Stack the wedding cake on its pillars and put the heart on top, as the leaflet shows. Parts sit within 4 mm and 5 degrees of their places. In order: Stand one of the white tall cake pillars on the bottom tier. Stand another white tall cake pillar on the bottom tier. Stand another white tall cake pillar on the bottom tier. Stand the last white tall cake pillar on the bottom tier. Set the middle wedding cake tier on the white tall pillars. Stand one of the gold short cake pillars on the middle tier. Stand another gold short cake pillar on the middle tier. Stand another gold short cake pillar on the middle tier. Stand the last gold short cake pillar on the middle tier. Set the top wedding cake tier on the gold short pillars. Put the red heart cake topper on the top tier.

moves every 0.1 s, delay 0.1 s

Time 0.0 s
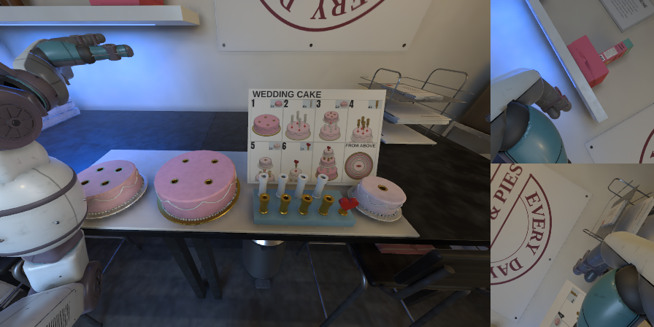C537 R616528313422492563563497578119t521486652i530630654m506630655e619634204 L424504362565484574576508436119t521513652i530370654m506370654e389627282 E514537

hold
B498502503
B493506510
B487513520
B480519530
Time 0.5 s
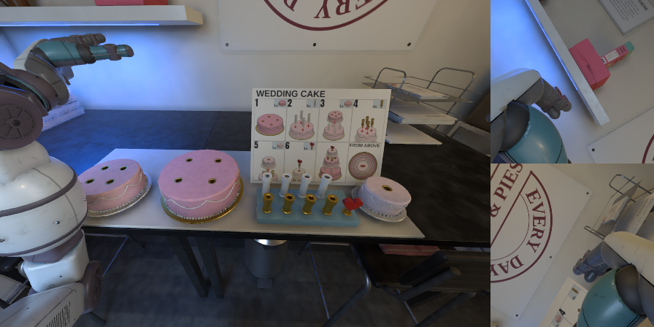C537 R616529313422491562563497578119t521486652i530630654m506630655e618634203 L424504362565484575576508436119t521513652i530370654m506370654e388627282 E514537

B474525538
B468529545
B465531550
B463533553
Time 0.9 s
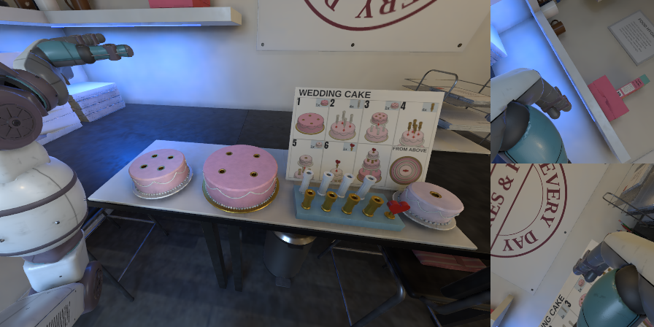C537 R616528313422492562563497578119t521486652i530630654m506630655e622634202 L424504362565484575576508436119t521513652i530370654m506370654e393627285 E514537

B463533554
B463533553
B465531550
B469528545
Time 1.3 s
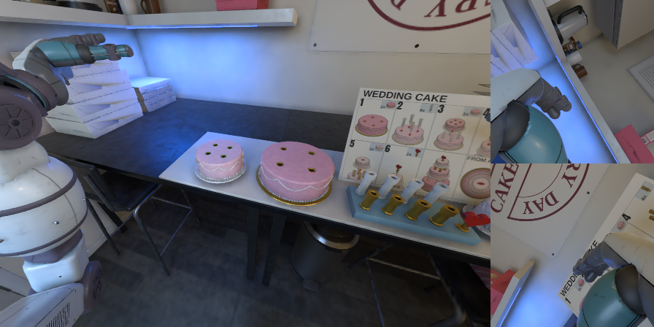C537 R616528313422492562563497578119t521486652i530630654m506630655e620635204 L424504362565484574576508436119t521513652i530370654m506370654e389627282 E514537

B474524538
B480519530
B486513521
B493507511
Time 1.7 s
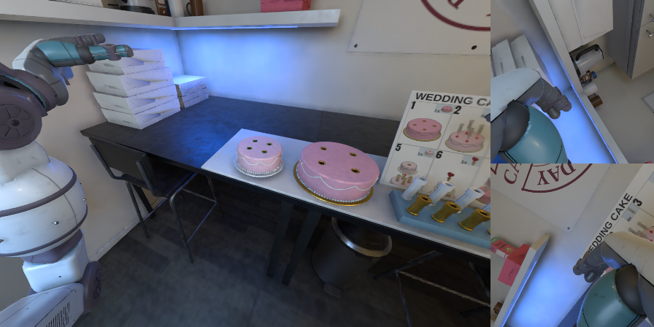C537 R616528313422492563563497578119t521486652i530630654m506630655e621635204 L424504362565484574576508436119t521513652i530370654m506370654e391627284 E514537

hold
hold
hold
hold
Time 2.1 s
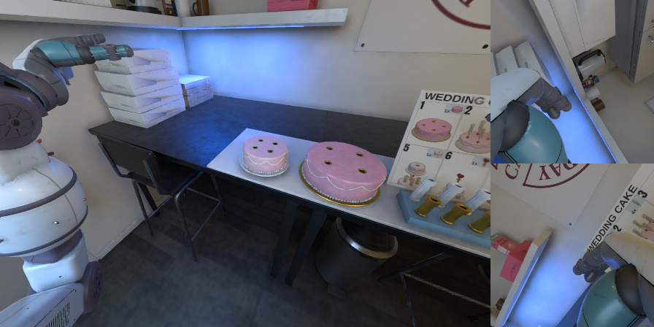C537 R616528313422492563563497578119t521486652i530630654m506630655e619634204 L424504362565484574576508436119t521513652i530370654m506370654e389627282 E514537

hold
hold
hold
hold
E490500
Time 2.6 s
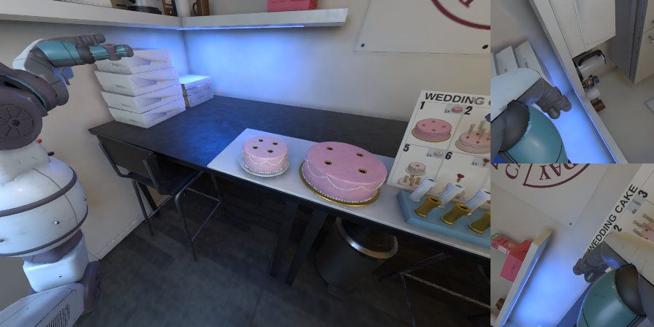C537 R616528313422492563563497578119t521486652i530630654m506630655e619634204 L424504362565484574576508436119t521513652i530370654m506370654e389627282 E514537

E464500
E431500
E404500
E394500
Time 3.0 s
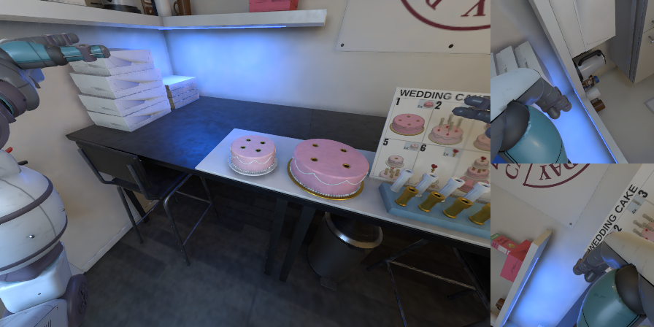C537 R601528331413492549549497587119t521486652i530630654m506630655e622634224 L403504347551484584586508449119t521513652i530370654m506370654e382627263 E505537

E405500
E435500
hold
hold
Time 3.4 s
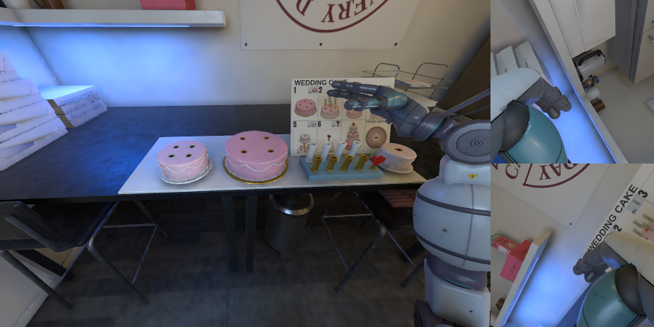C537 R556528361401492513514497599119t521486652i530630654m506630655e615634269 L366504303517484597598508484119t521513652i530370654m506370654e377627217 E483537

hold
hold
hold
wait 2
R500498500e506496497 L500497500e502499504
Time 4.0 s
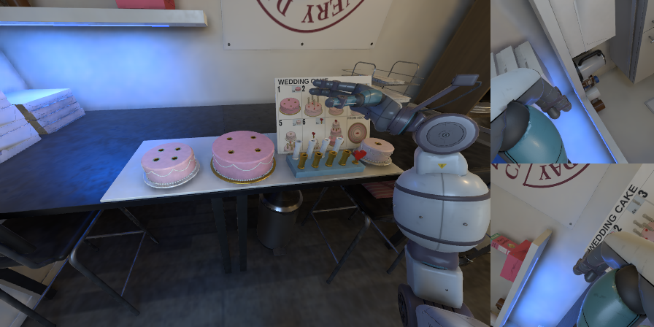C537 R552528362401492511511497599119t521486652i530630654m506630655e614634272 L364504300514484598599508487119t521513652i530370654m506370654e377627214 E482537

R500493499e514488494 L500493499e506496510
R501487499e519480492 L501487499e509491512
R501482499e519474491 L501481499e510486512
R501478500e517470492 L500477499e509481513
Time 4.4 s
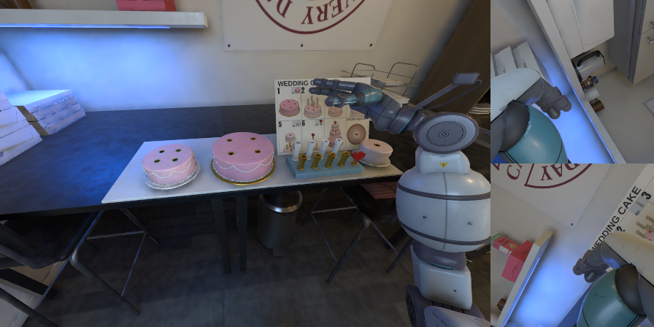C537 R552528363401492511511497599119t521486652i530630654m506630655e620630270 L364504300514484598599508487119t521513652i530370654m506370654e380627220 E482537

R500474500e517468495 L500474499500500500500e507478514
R500471500e517467498 L500472500e504475515
R500474500e512471497 L500474500e504477512
R500476500e509473496 L500475500e505478509
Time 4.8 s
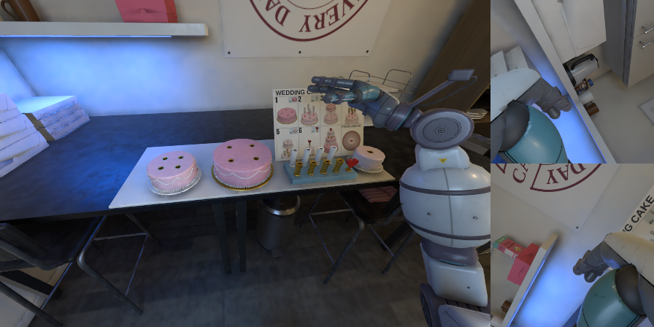C537 R551526365401492510511497599119t521486652i530630654m506630655e625628271 L363502302515484598599508487119t521513652i530370654m506370654e381628226 E482537

R500478500501500500500e507474496 L500477500e506479507
R500477499e507474496 L500477500e506479506
R500478500e506475496 L500478500501500500500e507480506
R500477500e507474498 L500477500e506479507
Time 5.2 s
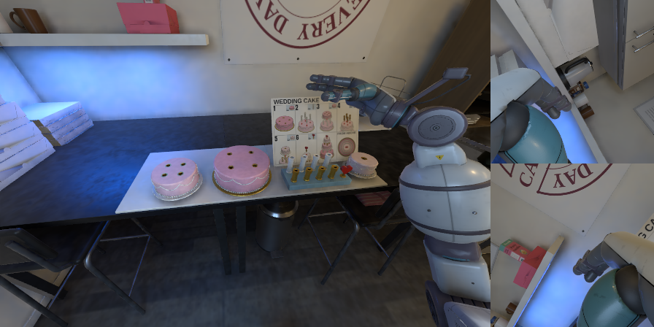C537 R550526367401492510511496599119t521486652i530630654m506630655e628625272 L363502305515483598599509487119t521513652i530370654m506370654e383627233 E482537

R500479500e505476497 L500479500e506480506
R501479500e505476497 L500479499e506479506
R501478500e505476497 L500479499e506479506
R500478500e505475497 L500478499e507478506
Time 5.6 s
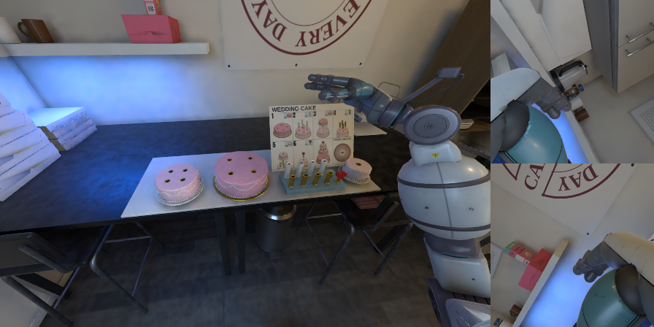C537 R550526369401491510511496599119t521486652i530630654m506630655e629625274 L362502306515483597599509487119t521513652i530370654m506370654e384629237 E482537

R500478500e505474496 L500478500e508478506
R500480500e504475495 L500479500e509479504
R500479499e505475495 L500479500e510479505
R500480500e505475494 L500480500e511479505
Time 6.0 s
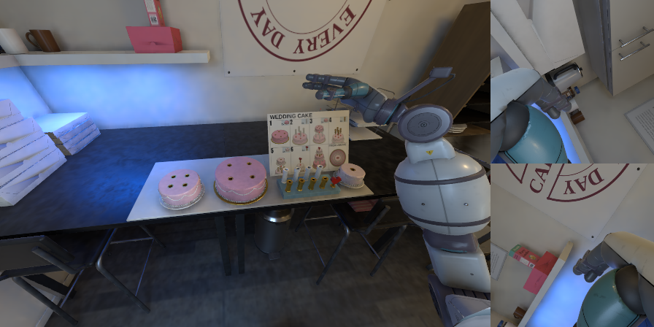C537 R549527373401491510511496599119t521486652i530630654m506630655e631623275 L361503310515483597599509487119t521513652i530370654m506370654e388629243 E482537

R500480500e506473494 L500481500e513479505
R500485501e505475491 L500484501e516482503
R500489501e504478489 L499489502499500500500e519485500
R500496501499501500500e505484490 Le517492501
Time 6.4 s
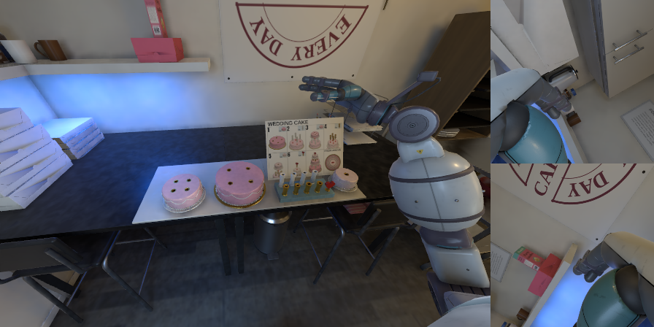C537 R548529376401491510511496599119t521486652i530630654m506630655e631624277 L360505313515483597599509487119t521513652i530370654m506370654e391632248 E482537

R499501501e506492494 L499501502
R499503501499500500500
L500498500
hold
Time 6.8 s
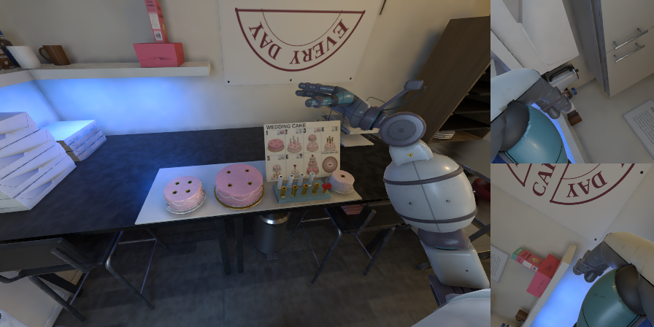C537 R547533379401491511511497599119t521486652i530630654m506630655e632624276 L359509316515484598599509486119t521513652i530370654m506370654e395635250 E482537

hold
hold
Ri498500500m500484500
Ri495500500m500452488
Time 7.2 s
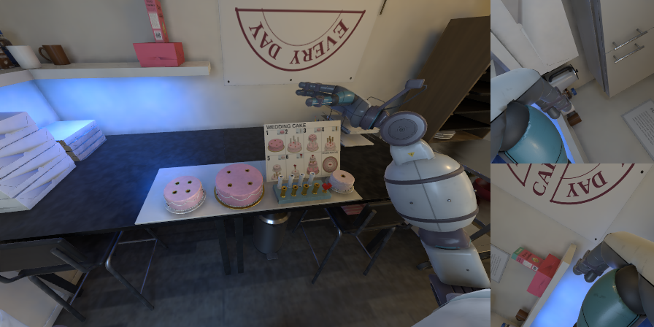C537 R547533379401492511511497599119t521486652i530630654m506630655e632624276 L359509316515484598599509487119t521513652i530370654m506370654e395635250 E482537

Ri493500499m502431459
Ri494500499m503444442
Rm503472452
hold
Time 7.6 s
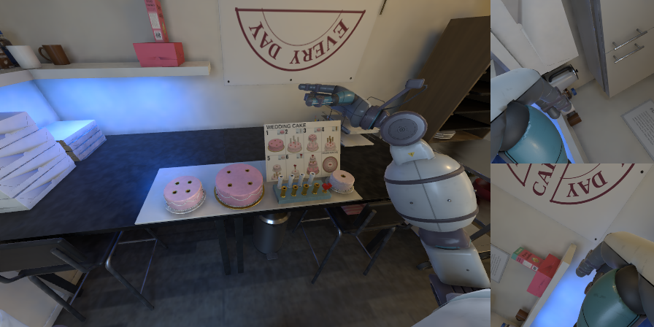C537 R547533379401492511511497599087t521486652i523629653m508557607e632624276 L359509316515484598599509487119t521513652i530370654m506370654e395635250 E482537

hold
hold
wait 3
R501498499499499502500
R501496498498498504500e502499498
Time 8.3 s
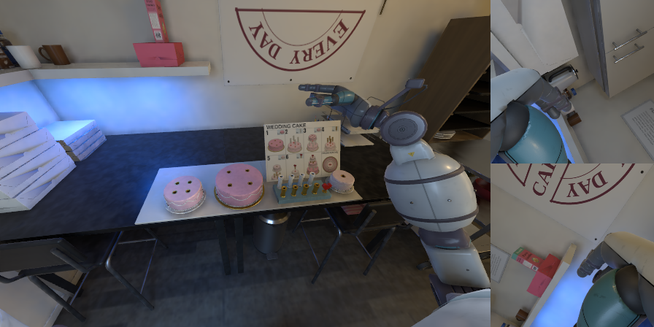C537 R547533379401491511511497599085t521486652i522629653m509554593e632624276 L359509316515484598599509487119t521513652i530370654m506370654e395634250 E482537

R502494497496498507500e505497497
R503491495495497509500e506497495
R505489494493496512500e506497495
R506486493492495515500e507496494
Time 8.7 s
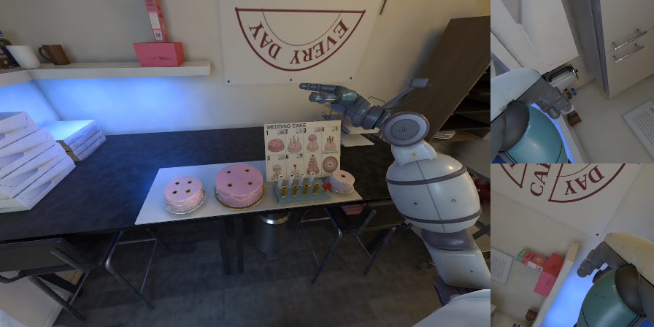C537 R547530377402483508508503600085t521486652i522629653m509554593e634623275 L359509316515484598599509487119t521513652i530370654m506370654e395635250 E482537

R508486493490494517500e508496492
R510483493488493520500e508495492
R513481494486491522500e509494491
R515482495485490524500e511493490
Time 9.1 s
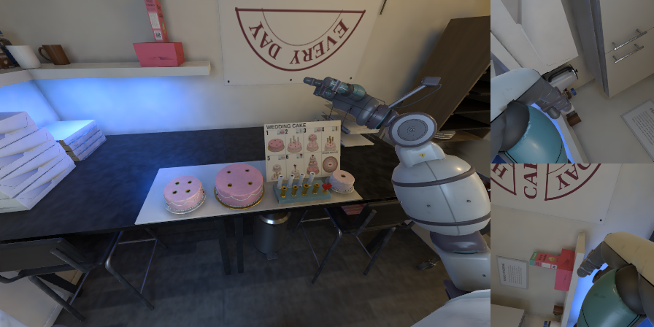C537 R552521374410456504494521598085t521486652i522629653m509554593e638620271 L359509316515484598599509487119t521513652i530370654m506370654e395634250 E482537

R519480496483490526500e512492489
R521481497481489528500e512492488
R524481499480488530500e512491489
R526483502478487532500e513490488
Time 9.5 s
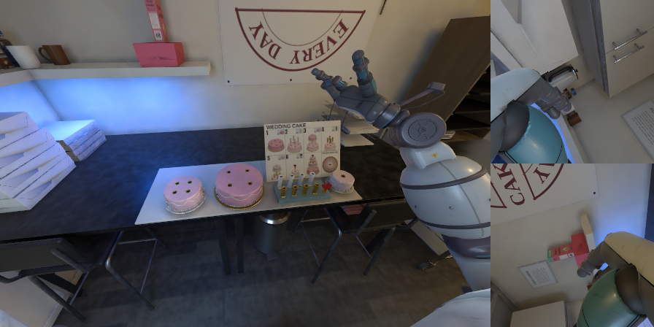C537 R559513372429430505471536589085t521486652i522629653m509554593e642618267 L359509316515484598599509486119t521513652i530370654m506370654e395635250 E482537

R528486506476486534500e513489488
R530488508475485535500e513487488
R532494511474485536500e513487488
R532499514473485538500e513486489
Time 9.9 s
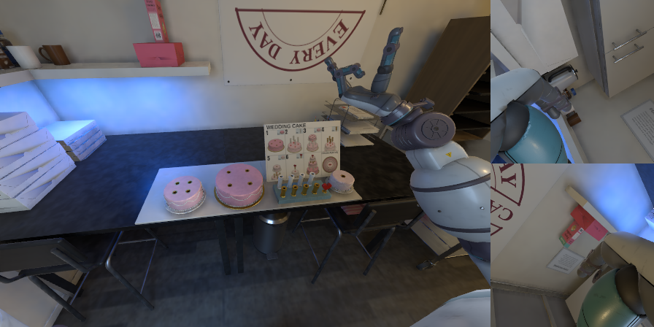C537 R574505376472408527431539561085t521486652i522629653m509554593e650611261 L359509316515484598599509486119t521513652i530370654m506370654e395635250 E482537

R531503517472484539500
R529508519471484540500
R527514520471485541500
R524520519471485542500
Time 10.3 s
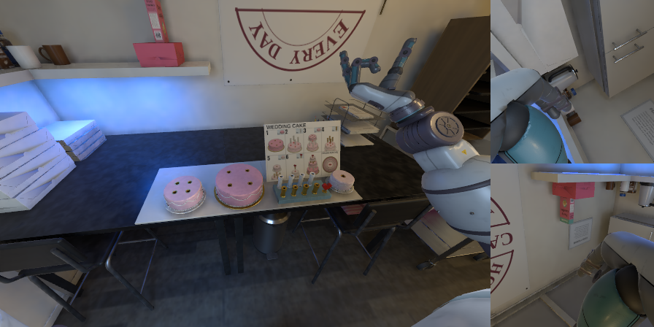C537 R587507384508419558407514533085t521486652i522629653m509554593e654606257 L359509316515484598599509486119t521513652i530370654m506370654e395634250 E482537

R521525519471486542500
R517530518470488542500e513479492
R512534516470489543500e514476493
R508536513471491543500e512477495
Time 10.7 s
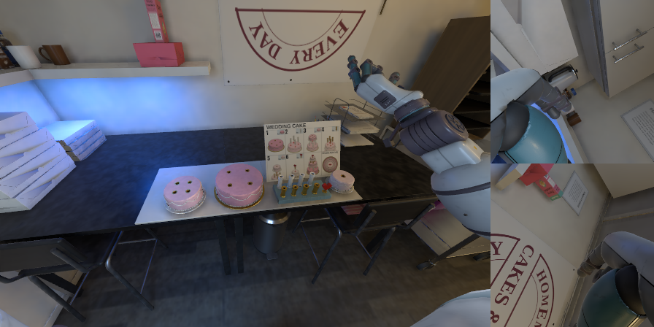C537 R597519393529465589408465517085t521486652i522629653m509554593e659598254 L359509316515484598599509486119t521513652i530370654m506370654e395634250 E482537

R506538510471493543500e510480495
R504538506471495543500e509482496
R504537503472498542500e508485496
R506533500474500540500e505489497
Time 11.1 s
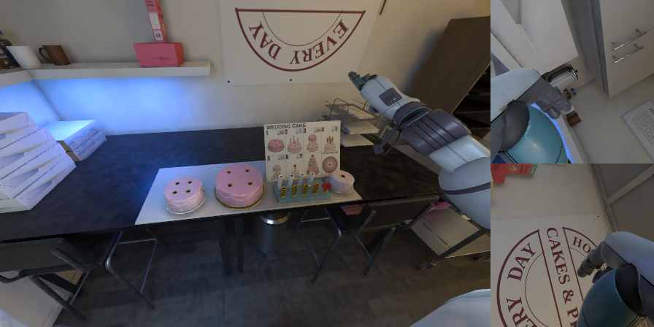C537 R600540398519530593448423536085t521486652i522629653m509554593e664589252 L359509316515484598599509487119t521513652i530370654m506370654e395635250 E482537

R508527497476502539500e504492496
R508526494478504537500e502497496
R507522492479505535500e502497496
R505519491480505533500e501498497
